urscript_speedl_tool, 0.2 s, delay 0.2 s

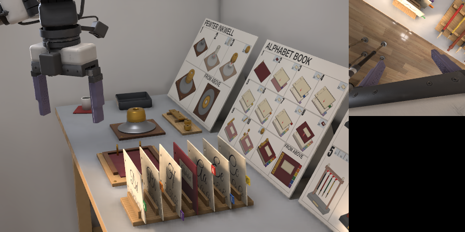R -195 300 984, 3 100 2, 87 -1 -49, 110. Base. Camera 556, -1 30 95, 100 3 0

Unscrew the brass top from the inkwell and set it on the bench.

speedl(in_tool([0.000, 0.000, 0.000, 0.00, 0.00, 0.00]), a=5)
rq_move(0)
set_base([0.088, 0.000, 0.00])
